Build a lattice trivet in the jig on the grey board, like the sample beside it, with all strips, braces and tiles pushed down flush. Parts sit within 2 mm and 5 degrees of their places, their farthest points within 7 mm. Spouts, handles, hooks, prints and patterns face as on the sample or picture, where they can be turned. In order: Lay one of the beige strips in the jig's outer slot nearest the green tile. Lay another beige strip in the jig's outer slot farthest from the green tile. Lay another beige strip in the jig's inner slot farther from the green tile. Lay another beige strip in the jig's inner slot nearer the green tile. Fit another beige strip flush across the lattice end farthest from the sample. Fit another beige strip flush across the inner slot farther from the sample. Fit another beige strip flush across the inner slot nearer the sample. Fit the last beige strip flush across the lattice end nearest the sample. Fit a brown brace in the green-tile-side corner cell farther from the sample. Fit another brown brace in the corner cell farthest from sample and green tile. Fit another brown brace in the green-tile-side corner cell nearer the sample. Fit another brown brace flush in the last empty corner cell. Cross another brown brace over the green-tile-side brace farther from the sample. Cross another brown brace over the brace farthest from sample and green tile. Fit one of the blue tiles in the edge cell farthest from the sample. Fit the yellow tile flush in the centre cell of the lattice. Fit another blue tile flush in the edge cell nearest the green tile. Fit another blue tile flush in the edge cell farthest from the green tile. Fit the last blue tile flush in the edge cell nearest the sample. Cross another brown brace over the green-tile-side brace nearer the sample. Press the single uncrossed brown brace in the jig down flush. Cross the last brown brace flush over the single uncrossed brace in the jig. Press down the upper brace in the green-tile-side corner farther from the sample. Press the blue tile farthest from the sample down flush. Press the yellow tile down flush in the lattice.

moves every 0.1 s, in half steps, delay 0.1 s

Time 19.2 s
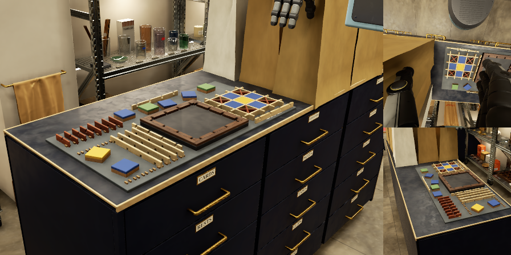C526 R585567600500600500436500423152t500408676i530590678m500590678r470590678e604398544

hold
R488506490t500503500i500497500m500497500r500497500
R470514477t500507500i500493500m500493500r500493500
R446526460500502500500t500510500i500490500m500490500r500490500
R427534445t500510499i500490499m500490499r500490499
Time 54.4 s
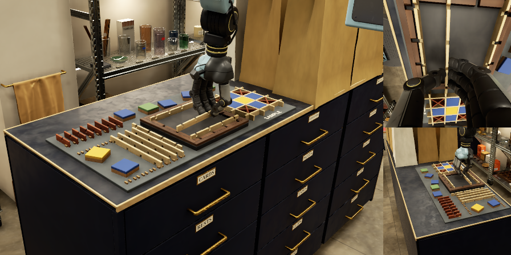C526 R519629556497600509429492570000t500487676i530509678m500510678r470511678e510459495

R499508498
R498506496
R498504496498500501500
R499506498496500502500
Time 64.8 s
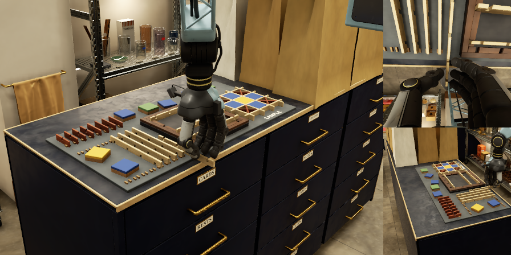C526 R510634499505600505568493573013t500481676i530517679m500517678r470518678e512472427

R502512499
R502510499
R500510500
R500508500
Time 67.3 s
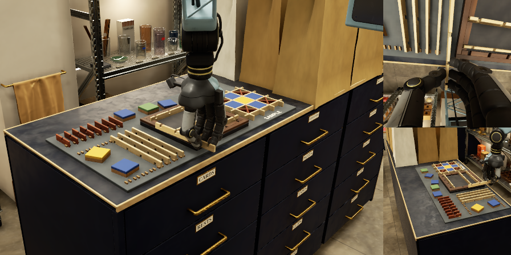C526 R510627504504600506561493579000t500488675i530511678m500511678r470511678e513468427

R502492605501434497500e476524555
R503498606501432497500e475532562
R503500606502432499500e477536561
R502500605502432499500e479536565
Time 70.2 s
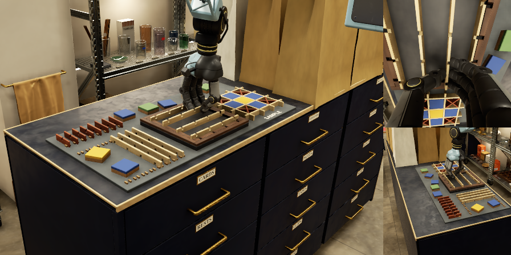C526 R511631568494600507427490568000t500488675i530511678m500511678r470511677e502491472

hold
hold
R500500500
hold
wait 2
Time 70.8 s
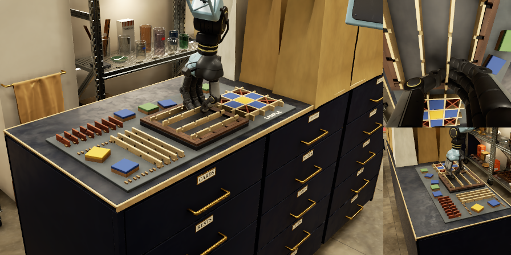C526 R511632568493600507427490567000t500488675i530511678m500511677r470511677e502491472

R500500500
Ri500490496m500489495r500488495
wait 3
Rt500510496i500495498m500494498r500494498
R499500498t500501500i500499500m500499500r500499500
R498498496t500499500i500501500m500501500r500501500
hold
Rt500500499i500501499m500501499r500501499
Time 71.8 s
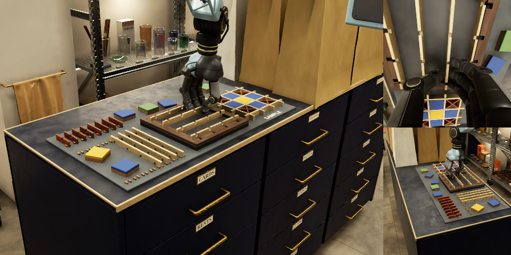C526 R511631567493600507427490567004t500485676i530513678m500513678r470512678e502491472

Rt500499500i500501500m500501500r500501500
Rt500496500i500504500m500505500r500504500
Rt500496499i500504500m500504500
R500500500
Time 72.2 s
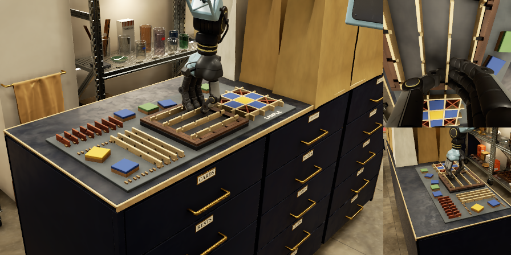C526 R511631567493600507427490567010t500483676i530516678m500516678r470515678e502491472

Rt500498500r500502500
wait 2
Rr500501500
hold
R500488500
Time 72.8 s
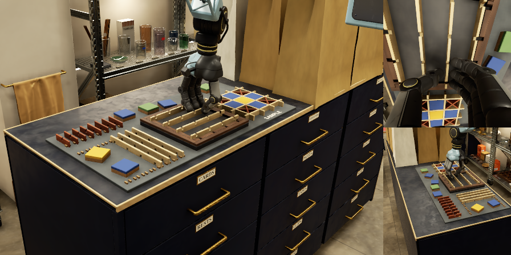C526 R511631567493600507427490567013t500481676i530517678m500517678r470517678e502491472

R499466498
R492458484500488500500
R481470463500468500500e502480459
R468486442500450500500e501494445
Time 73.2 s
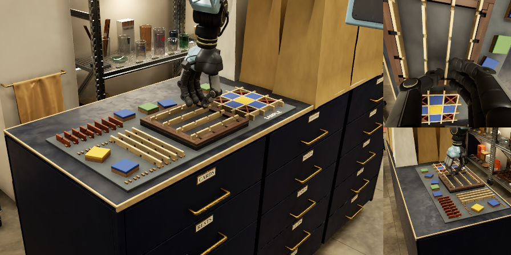C526 R509625564492599507420490560013t500481676i530517678m500517678r470517678e503486468

R462496434500440500500e502500438
R460498431501436502500e504500442
R462502430498436501500e505502444
R459500429498436501500e507502443
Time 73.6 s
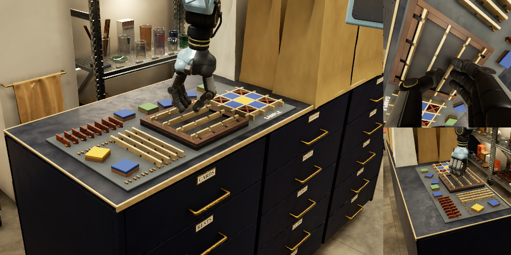C526 R501624550490599503403489520013t500481676i530517678m500517678r470517678e503486455

R460500431498436501500e508504444
R462500430499436503500e509504446
R460498431499436503500e509502448
R460502431500436500500e510504450
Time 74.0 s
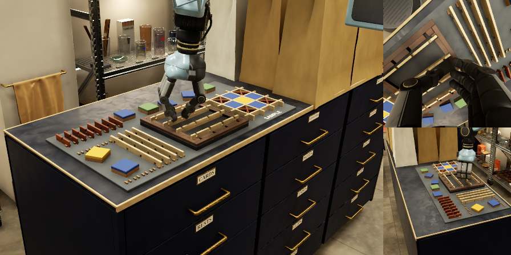C526 R493624535489599497404488475013t500481676i530517678m500517678r470517678e505487444

R461502432500436500500e510506454
R465504435498440501500e510508459
R469510444498446501500e509512464
R476520458498458501500e505520479
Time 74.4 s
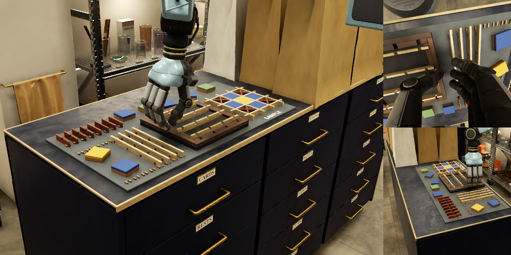C526 R485626522491599493423488437013t500481676i530517678m500517678r470517678e507489435

R483528475498474501500e503522487
R495530489500486500500e497524499
R498512496e499506503
Re500502500
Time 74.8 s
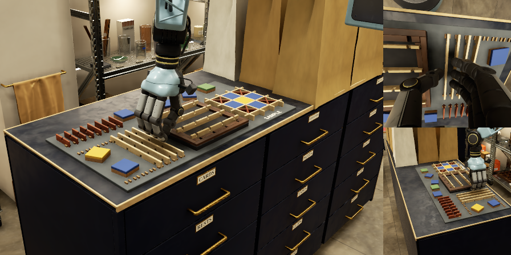C526 R483630519492599491432488427013t500481676i530517678m500517678r470517678e507492433

hold
hold
R498502501t500503500i500497500m500498500r500497500
R497506504t500504499i500498500m500499500r500498500
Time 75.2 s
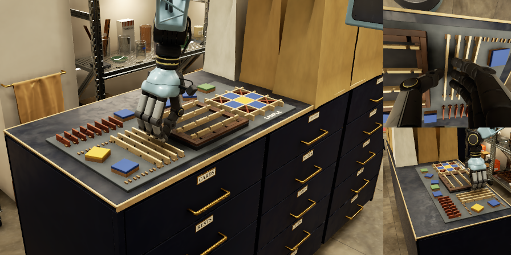C526 R483630519492599491432488427013t500481676i530517678m500517678r470517678e507492433

R497510504t500501500
R497512504t500503499i500498500m500499500r500499500
R498512501t500509496i500495498m500495498r500495498
R501512502t500499500i500499500m500501500r500501500
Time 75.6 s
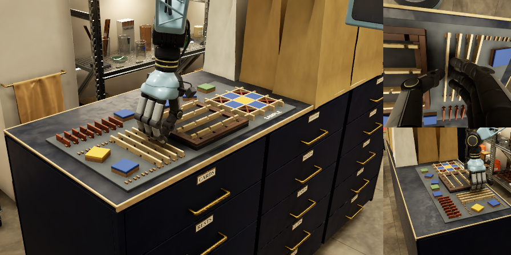C526 R482633519492599491432488427006t500485674i530514678m500515677r470514677e507494435

R501512502t500503499i500498499m500498499r500498499
R501512502t500495502i500502501m500503501r500503501
R503512501t500501500i500499500m500500501r500499500
R503510501t500505498i500497499m500498499r500497499
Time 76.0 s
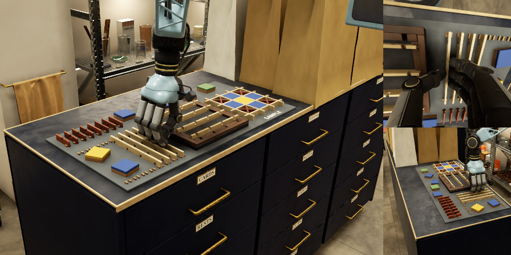C526 R483635519492599491432488427007t500485674i530513677m500515677r470514677e507496435

R503510501t500508497m500496499r500496499
R501510502t500503499i500498499m500498499r500498500
Rm500499500
Rt500501500i500497499
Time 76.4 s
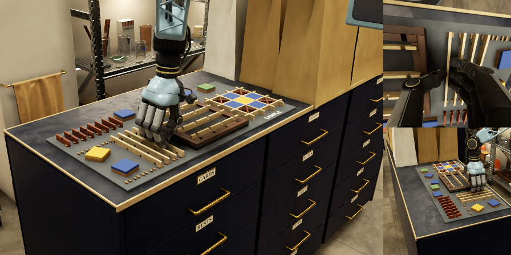C526 R483636520492599491432488428002t500488673i530513677m500513677r470513677e507496436

hold
Rt500500501
R499506498t500505499i500495499m500497500r500496499
R495504496t500512495i500492497m500494498r500493497e502508495
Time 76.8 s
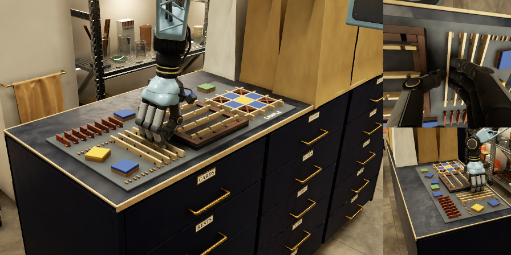C526 R483636520491599491432488428003t500487674i530513677m500513677r470513677e507496436

R495504494t500516492i500490496m500492497r500491496e502508495
R495504496500500500500t500516492e502506495
R498498496t500517492i500490497m500492497r500491497
R498486496
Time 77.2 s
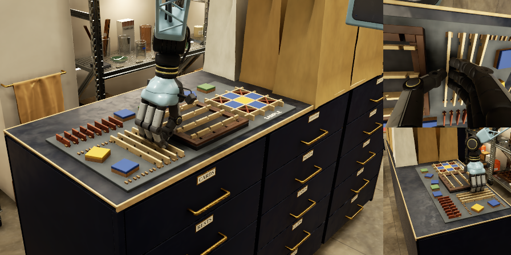C526 R482636519491599491432488428001t500488674i530512677m500512676r470512677e507497435

R499466498
R501444502e503462492
R514442520e501462497
R534458545501502497500e495478521
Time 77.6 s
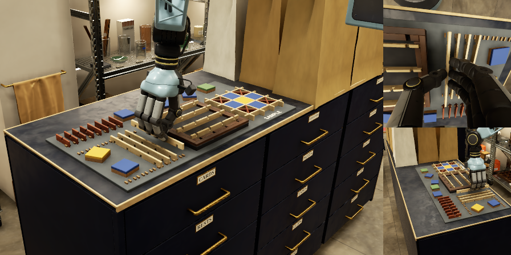C526 R483627520491599491432488427000t500489674i530512678m500512677r470512677e507490434

R551478566501504497500e490496541
R552494568501504497500e489510544
R542502555501502497500
R527512536
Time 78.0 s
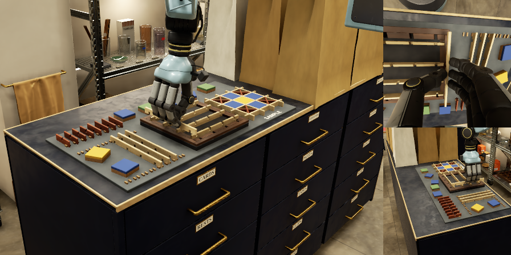C526 R493624532493599492430489429000t500489674i530512678m500512677r470512677e505490442

R517520520502500499500
hold
hold
hold
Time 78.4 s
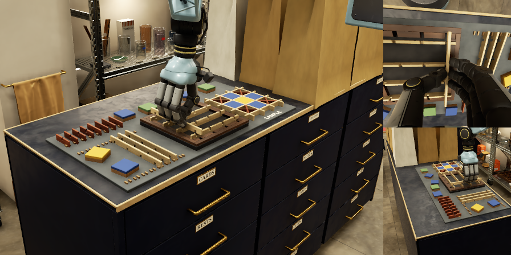C526 R495627535493600493430490429000t500489674i530512678m500512677r470512677e505492444

hold
R500502500
R499504503500498500500
R500506504
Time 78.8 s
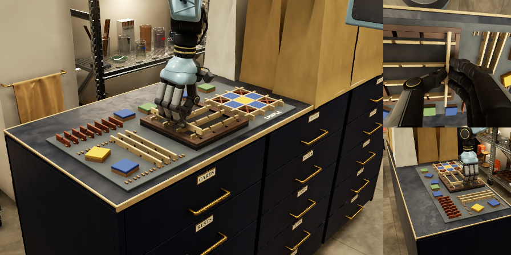C526 R495627535493600493431490429000t500489674i530512678m500512677r470512677e505493445

R501508506500498500500t500516493r500489496
R502510504
R501510502
R500510500
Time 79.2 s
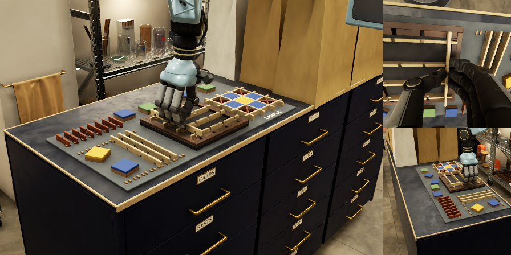C526 R495629536493600493431490428000t500489674i530512678m500512677r470512677e505494446

R498512501
R498510501e500512500
R502508499e501512497
R504508498
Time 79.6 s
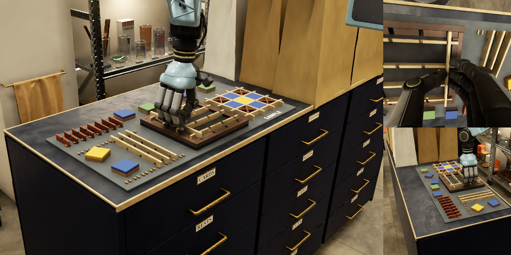C526 R495630536493600493431490428000t500489674i530512678m500512677r470512678e505495446

R504510498
R504510498
R504510498
R502512499
